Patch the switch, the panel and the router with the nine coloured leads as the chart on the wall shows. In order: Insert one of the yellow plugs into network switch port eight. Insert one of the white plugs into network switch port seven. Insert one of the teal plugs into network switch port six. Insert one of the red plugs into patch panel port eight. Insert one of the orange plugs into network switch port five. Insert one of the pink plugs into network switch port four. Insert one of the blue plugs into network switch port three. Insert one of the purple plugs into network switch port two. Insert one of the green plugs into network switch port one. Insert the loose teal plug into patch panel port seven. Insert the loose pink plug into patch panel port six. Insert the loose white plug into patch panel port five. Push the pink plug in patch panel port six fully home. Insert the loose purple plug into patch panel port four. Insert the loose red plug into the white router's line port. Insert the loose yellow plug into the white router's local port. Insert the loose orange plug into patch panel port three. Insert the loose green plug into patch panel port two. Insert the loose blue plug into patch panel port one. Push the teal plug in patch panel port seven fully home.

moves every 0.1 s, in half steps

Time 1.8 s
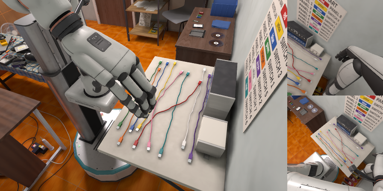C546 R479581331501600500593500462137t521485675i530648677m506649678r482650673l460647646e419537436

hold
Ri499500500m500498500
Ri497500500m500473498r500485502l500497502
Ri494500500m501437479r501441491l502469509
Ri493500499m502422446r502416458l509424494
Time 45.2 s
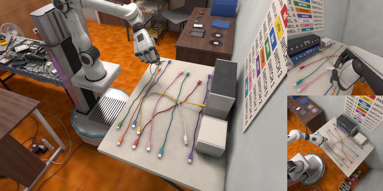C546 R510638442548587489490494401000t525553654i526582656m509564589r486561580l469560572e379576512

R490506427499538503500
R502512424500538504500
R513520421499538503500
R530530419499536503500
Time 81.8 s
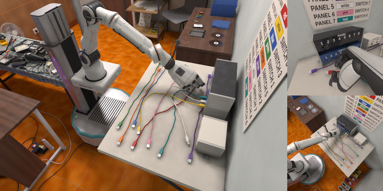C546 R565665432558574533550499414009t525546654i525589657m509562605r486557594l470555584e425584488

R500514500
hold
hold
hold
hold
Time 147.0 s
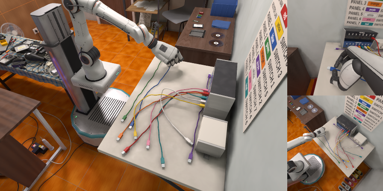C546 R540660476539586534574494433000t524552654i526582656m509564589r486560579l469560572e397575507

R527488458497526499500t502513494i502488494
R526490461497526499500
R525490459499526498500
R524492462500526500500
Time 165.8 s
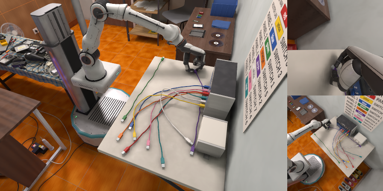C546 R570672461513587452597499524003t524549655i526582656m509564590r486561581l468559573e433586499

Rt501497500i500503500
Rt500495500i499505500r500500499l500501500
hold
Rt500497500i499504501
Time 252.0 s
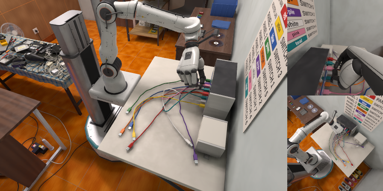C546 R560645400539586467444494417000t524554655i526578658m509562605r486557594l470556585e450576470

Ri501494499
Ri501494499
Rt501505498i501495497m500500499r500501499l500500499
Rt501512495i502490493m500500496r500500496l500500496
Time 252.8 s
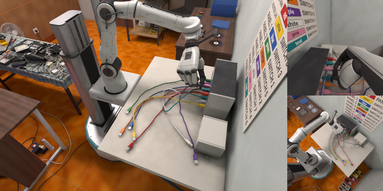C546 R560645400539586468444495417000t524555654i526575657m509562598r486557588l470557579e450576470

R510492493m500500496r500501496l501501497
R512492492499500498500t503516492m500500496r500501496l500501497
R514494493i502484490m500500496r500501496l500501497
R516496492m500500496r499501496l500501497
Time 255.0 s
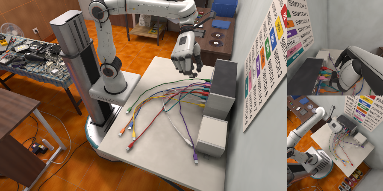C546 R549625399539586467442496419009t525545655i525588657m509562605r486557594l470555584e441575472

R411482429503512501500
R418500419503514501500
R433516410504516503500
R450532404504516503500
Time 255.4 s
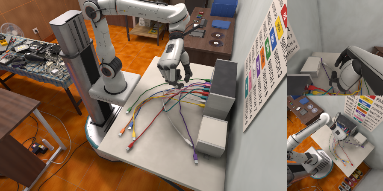C546 R533627381536587467434498425009t525545655i525588657m509562605r486557594l470555584e434575473

R472546398501514502500
R489558397501514502500
R503568403501514502500
R509574412500512500500
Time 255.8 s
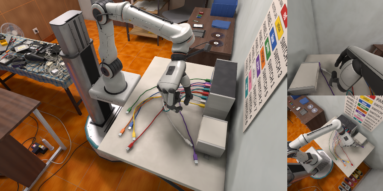C546 R532640360532588466428499431009t525545655i525588657m509562605r486557594l470555584e445576466

R510584422500510500500
R508588437500508500500
R505584458
R502574477497502499500
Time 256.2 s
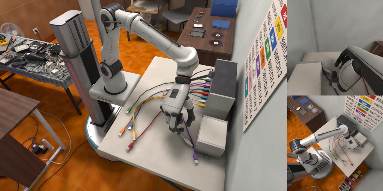C546 R533658348530589465425500434009t525545655i525588657m509562605r486557594l470555585e456579457

R499558489497502499500
R500542496
R500522500
hold
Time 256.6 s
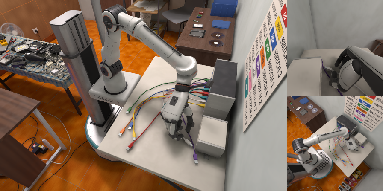C546 R534666346530588464424500435009t525545655i525588657m509562605r486557594l470555585e459580455

hold
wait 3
R498502496500502500500
R499504494
R501506493500502500500
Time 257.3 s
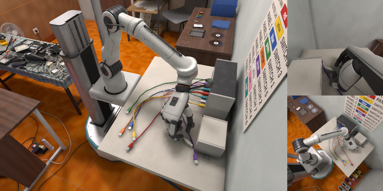C546 R534666346530588464424499436009t525545655i525588657m509562605r486557594l470555584e460580454

R503506492
R503506492500502500500
R501506493
R502506495499502498500
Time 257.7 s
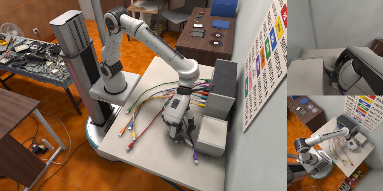C546 R534668344529589464423500437009t525545655i525588657m509562605r486557594l470555584e461581452

R502506495499502498500
R502506495500502500500
R501506493500502500500
R502506495
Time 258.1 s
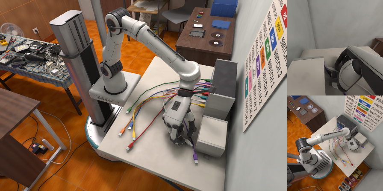C546 R535670342529588463422500438009t525545655i525588657m509562605r486557594l470555584e463582451

R502506495
R502506495
R502508495
R501506497
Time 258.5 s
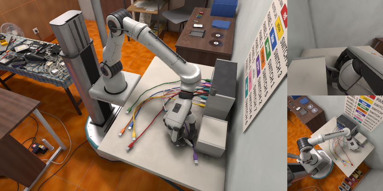C546 R536672341529588463422500438009t525545655i525588657m509562605r486557594l470555584e465583449

hold
hold
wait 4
R499498503
hold
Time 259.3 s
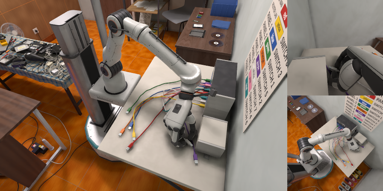C546 R536672341529588463422500438009t525545655i525588657m509562605r486557594l470555584e465583449

hold
hold
Rt500504500i501494500
hold
Rt500504500i501494499
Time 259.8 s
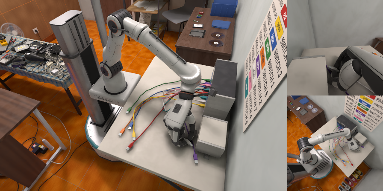C546 R536672341529588463422500438003t525549655i526583657m509562605r486557594l470555585e465583449

Rt500503500i501494499
Ri500495500
Rt500499500i500499500
Rt500501498i500498498m500500499r500500499l500500499
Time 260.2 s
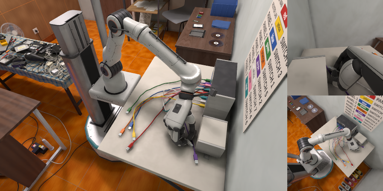C546 R536672341529588463422500438000t525549655i526580657m509562605r486557594l470555584e465583449

Rt501505497i501495497m500500496r500500496l501501497
R498498501t501508496i501493496m500500495l501501496
Rm500500495r500500496l501501496
R496494500500502500500t501509497i501493497m500500496r500500496l501501496
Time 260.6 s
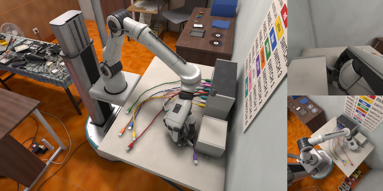C546 R536672341529588463421500438000t525551654i526579656m509562599r486557589l470556580e465583449

R491486500500506500500m500500496r500500496
R486482498500512500500m500500496r500501496l500501497
R478484495500518500500m500500496r500501496l500501497
R471488494500522500500i501492496m500500496r500501496l500501497
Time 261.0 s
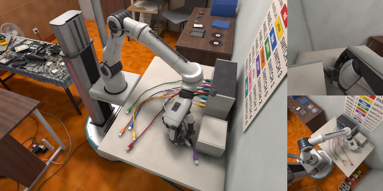C546 R532669340525588460415500447000t524551654i526579656m509562594r486558584l470558576e465583449

R462490494500528500500m500500496r499501496l500501497
R456492492500532500500m500500496r499501497l500501497
R455496490500536500500
R455498490500536500500m500502498r500502498
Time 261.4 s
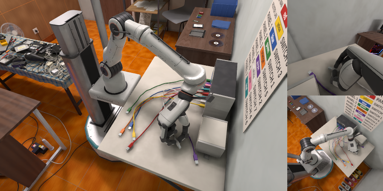C546 R523668338515588456405501469000t524551654i526579656m509563590r486559581l469559573e467585446

R455500490500536500500
R455500488501536502500
R455502488499536503500
R455502488498534501500
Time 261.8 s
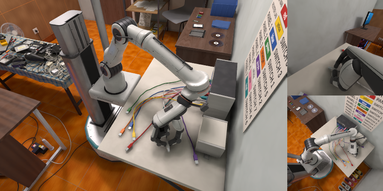C546 R512668335502588453400500496000t524551654i526579656m509564589r486560580l469559572e470589440

R455502488500534500500
R455502488501536502500
R455504490501536502500
R455504490500536500500
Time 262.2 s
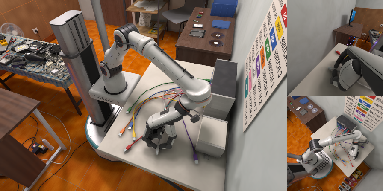C546 R502669333490588454403500522000t524551654i526579656m509564589r486560580l469559572e473593433

R455504488498534501500
R455506488500534500500
R455506488500534500500
R460506490500530500500
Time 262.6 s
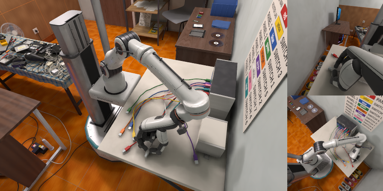C546 R492670330479588458411501546000t524551654i526579656m509564589r486560580l469559572e473599426

R465508492501526502500
R472510493501520502500
R480510496498514501500
R488508499498510501500
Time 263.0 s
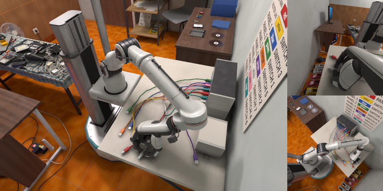C546 R487672329473588462418500558000t524551654i526579656m509564589r486560580l469559572e474603420

R494504501
hold
hold
R498498501
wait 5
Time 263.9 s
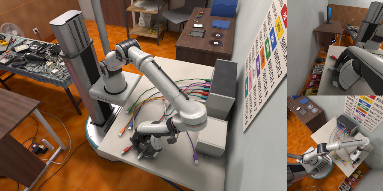C546 R486672329472588462419500559000t524551654i526579656m509564589r486560580l469559572e474604420

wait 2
Rt501506498i501494498r499501499
Rt500502499i500498499r500501500
Rt500499500i500501500r500499500
Rt500498500r500499500
Rt500498500i500502500r501500500l499500500
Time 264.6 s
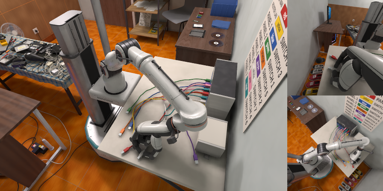C546 R486672329472588462419500559002t524549654i526580656m509564589r486559580l469559572e474604420

Rt500498500i499503500
Rt500495500i499507500m500499502r500500502l500499502
Rt500496500m500499508l500500504
Rt500498500r499498508l501499505
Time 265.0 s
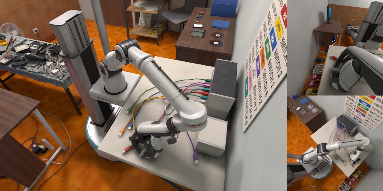C546 R486672329472588462419500559009t524545654i525587656m509563594r486560582l468559575e474604419

Rm499500509r499498506l502496506
R499496503500502500500m499499508l502497507
R503496507498510501500m500500503r500500503
R506498513495520504500m500500503r500500503l500501504
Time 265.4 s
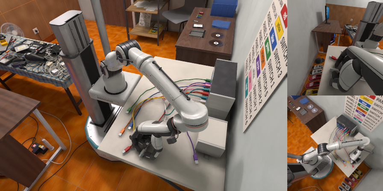C546 R487672330470588463423500563009t524545654i525588656m509563602r486558589l470555582e474605419

R509498514495524504500m500500503r500500503l500500502
R508496512495524504500m500500503r500500503l500500502
R503498507m500500502r500500503
R502500504498506501500m500500501
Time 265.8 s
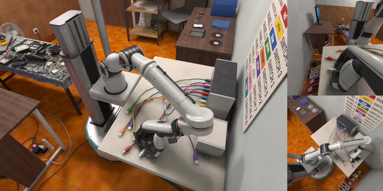C546 R488672331462586465432500573009t524545654i525588656m509562604r486558593l469555585e477610415

hold
hold
R496490497496488497500
R499480494495476494500
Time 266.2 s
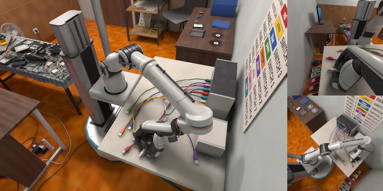C546 R488671330465586462428502569009t524545654i525588656m509562605r486558593l469555585e477609416

R508474489494474492500
R517476485495476494500
R522484481496486495500
R526492479
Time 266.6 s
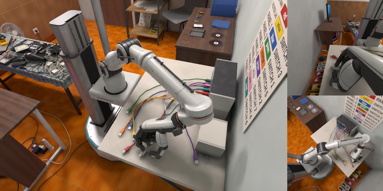C546 R492667327474585455420507559009t524545654i525588656m509562605r486558593l469556585e475604421

R522506481500498500500
R516512488
R505510496
R495504504
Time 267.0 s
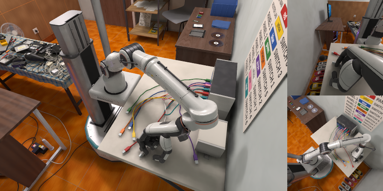C546 R495669324474586455419506559008t524545654i525588656m509562605r486558593l469556585e478609418

R487500510
R484498512i500500501
R484500512
R485500511
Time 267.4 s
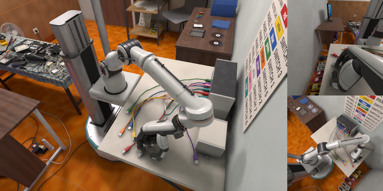C546 R492669326475585455419507558008t524545654i525588657m509562605r486558593l469556585e476605420

R486498513
R484498514
R484498514
R484498514500502500500
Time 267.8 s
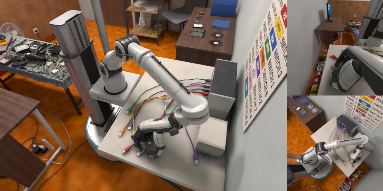C546 R489669329475585455419507558008t524545654i525588657m509562605r486558593l469556585e473601423

R488496517504510503500
R490500520504520505500
R499506521505526506500
R505512520506526508500
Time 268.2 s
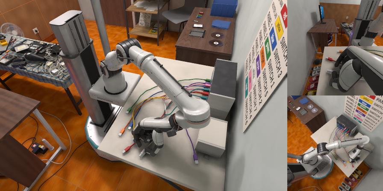C546 R488670333465586462428502570008t524545654i525588657m509562605r486558593l469556585e475604420

R506510513504516505500
hold
R497500504
hold
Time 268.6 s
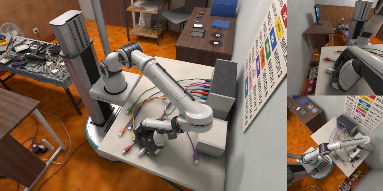C546 R488671334463586465432500573008t524545654i525588657m509562605r486558593l469556585e476607418

hold
hold
hold
hold
hold
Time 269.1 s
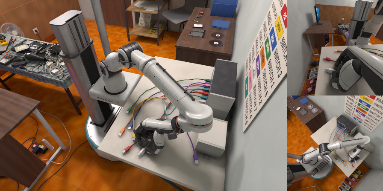C546 R488671334463586465431500573008t524545654i525588657m509562605r486558593l469556585e476607418

R498496501
R498488501e501494497
R499472503e501478497
R499456503e502466499
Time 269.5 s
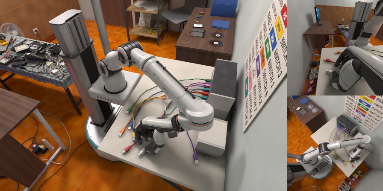C546 R488667334463586465431500573008t524545654i525588657m509562605r486558593l469556585e476605418

R499450503e502462499
R498458501e501464497
R498462501e501466497
R499466503e501466497
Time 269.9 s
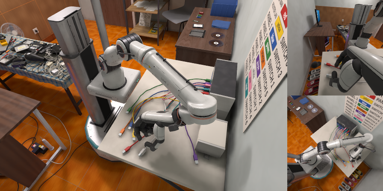C546 R488658334463586465431500573008t524545654i525588657m509562605r486558593l469556585e476597418

R499478503e503468496
Re503482496
hold
R499498503500500500500
